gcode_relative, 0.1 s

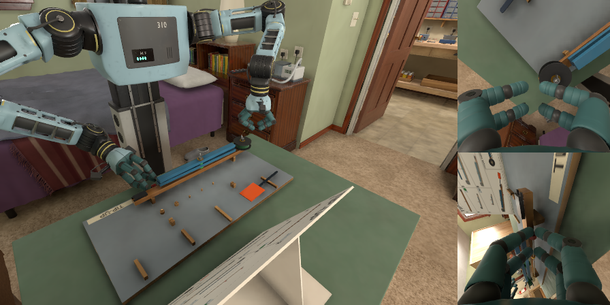R 343 -188 828, 82 35 -44, -48 1 -88, 0, tips 19 -7 131, 19 9 131, -19 7 131, -19 -9 131. L 415 206 897, 0 1 -100, -66 -75 0, 13, tips 19 14 109, 19 -14 109, -19 -15 109, -19 15 109. Base. Camera 883 -379 1274, -60 58 -54, 68 73 3

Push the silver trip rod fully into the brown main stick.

T1 G91 G1 X1.0 Y-0.1 Z-3.5 A-0.4 B-0.2 C0.0 S0.0
T1 M100 (index) 0.0 -1.1 0.0
T1 M100 (ring) 0.0 1.2 0.0
T2 G91 G1 X0.0 Y0.0 Z0.0 A0.0 B0.0 C0.0 S12.8
